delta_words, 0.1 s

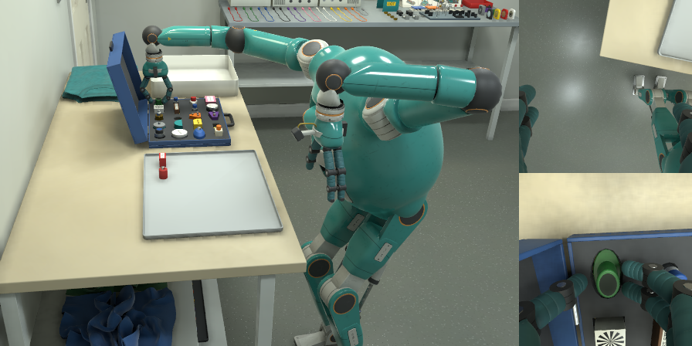R -344 786 2053, 4 100 1, 98 -4 17, 32, tips 0 -26 145, 12 23 147, -12 23 147. L 163 615 1156, -1 100 0, -31 0 95, 126, tips 0 75 145, 12 -74 147, -12 -74 147. Base. Camera 827, 2 46 89, 100 -4 0

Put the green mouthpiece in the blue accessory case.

R up 4 open 2t500498500i500501500m500501500 L right 0
